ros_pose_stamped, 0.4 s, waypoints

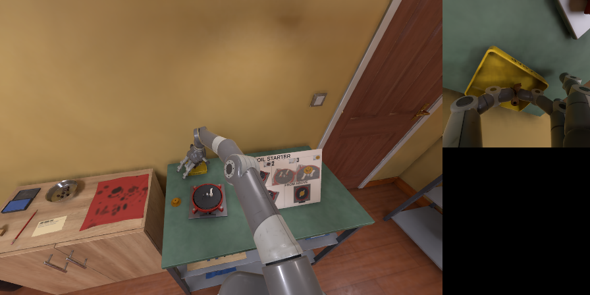R 729 446 28, 2 26 -96, -78 60 15, 4, tips 0 -16 157, 30 94 177, 0 11 160, -30 95 176. Base. Camera 24 169 851, 74 10 -66, 14 -99 0
pose: {position: {x: 0.7294, y: 0.4462, z: 0.0278}, orientation: {x: -0.430, y: 0.893, z: 0.117, w: 0.065}}
gripper: {position: 0.0038}
thumb: {thumb_x: 0.0000, thumb_y: -0.0159, thumb_z: 0.1573}
index: {index_x: 0.0303, index_y: 0.0944, index_z: 0.1766}
middle: {middle_x: 0.0000, middle_y: 0.0111, middle_z: 0.1598}
ring: {ring_x: -0.0303, ring_y: 0.0949, ring_z: 0.1762}
base: {forward: 0.0000, left: 0.0000, turn_left: 0.000}

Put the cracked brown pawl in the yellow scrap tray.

pose: {position: {x: 0.7297, y: 0.4460, z: 0.0129}, orientation: {x: -0.430, y: 0.893, z: 0.117, w: 0.066}}
gripper: {position: 0.0000}
thumb: {thumb_x: 0.0000, thumb_y: -0.0111, thumb_z: 0.1546}
index: {index_x: 0.0303, index_y: 0.0950, index_z: 0.1762}
middle: {middle_x: 0.0000, middle_y: 0.0028, middle_z: 0.1553}
ring: {ring_x: -0.0303, ring_y: 0.0954, ring_z: 0.1760}
base: {forward: 0.0001, left: 0.0000, turn_left: 0.000}
